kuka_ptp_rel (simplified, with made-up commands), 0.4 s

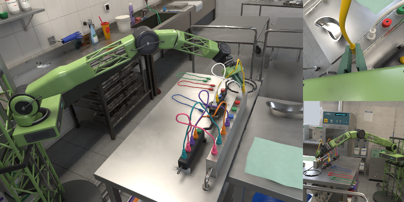R joints -1 70 46 123 -62 102, 1210 -167 132, 21 -74 -64, -96 -28 0, 12. Torso joints 774. Base. Camera 510 -1183 829, 14 84 -53, 96 -24 -12

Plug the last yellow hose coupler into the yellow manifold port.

PTP_REL {A1 -0.01, A2 1.57, A3 -0.51, A4 -0.41, A5 0.51, A6 0.90}
GRIP(0.0)
